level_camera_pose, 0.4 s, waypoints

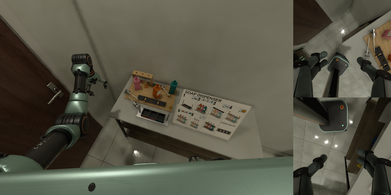R 259 728 17, 0 100 0, -5 0 100, 75, tips 0 -47 145, 12 45 147, -12 45 147. L -318 599 466, 0 100 0, 83 0 56, 73, tips 0 46 145, 12 -44 147, -12 -44 147. Base. Camera 1685, 0 83 56, 100 0 0
R565682254500600500495500600075t500500500i500500500m500500500 L420650366500600500583500556073t500500500i500500500m500500500 B500500500

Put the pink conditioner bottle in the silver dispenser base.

R565682253500600501495500600075 L421649366500600500583500556074 B525505465
